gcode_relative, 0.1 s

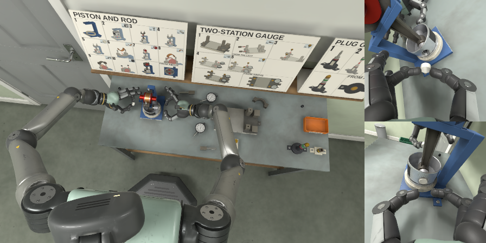R 578 -5 57, 11 91 -39, 95 2 30, 20, tips 0 -20 129, 23 102 129, 0 18 131, -23 102 129. L 575 160 77, 15 -81 -56, -69 32 -65, 14, tips 0 17 129, 23 -78 145, 0 -15 131, -23 -78 145. Base. Camera 165 -145 1307, 27 3 -96, 12 -99 0

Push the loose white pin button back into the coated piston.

T1 G91 G1 X0.0 Y0.0 Z0.0 A0.0 B0.0 C0.0 S20.5
T2 G91 G1 X-0.1 Y-6.1 Z-3.8 A-4.1 B5.1 C2.1 S0.3
